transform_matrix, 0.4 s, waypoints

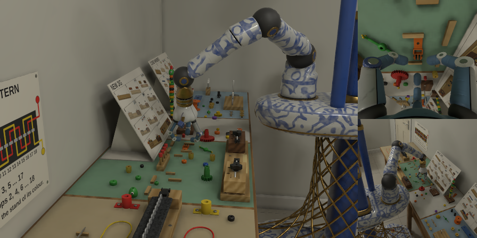R 486 238 34, -1 -24 -97, 85 -51 12, 42, tips 0 -29 133, 26 14 132, -25 15 132. Base. Camera 300 1599 503, 15 -95 -27, -99 -15 -1
matrix: 0.521 0.853 -0.007 0.486 0.828 -0.508 -0.236 0.238 -0.205 0.118 -0.972 0.034; gripper: 0.042; thumb: 0.000 -0.029 0.133; index: 0.026 0.014 0.132; middle: -0.025 0.015 0.132
base: 0.000 0.000 0.000

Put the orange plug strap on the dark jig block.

matrix: 0.536 0.844 -0.012 0.487 0.821 -0.524 -0.227 0.240 -0.198 0.112 -0.974 0.003; index: 0.026 0.015 0.133
